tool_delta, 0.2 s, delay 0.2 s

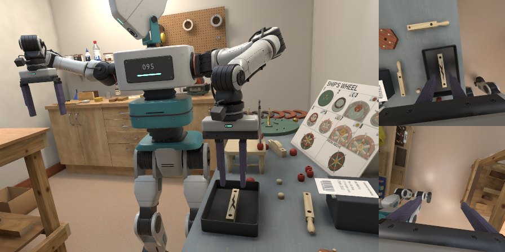R -575 146 958, 0 100 0, -98 0 18, 128. L 84 304 573, 0 100 -1, -96 0 28, 39. Base. Camera 392, -2 25 97, 100 9 0

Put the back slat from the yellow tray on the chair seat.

R500500500 L473473392500499525500 B500500500
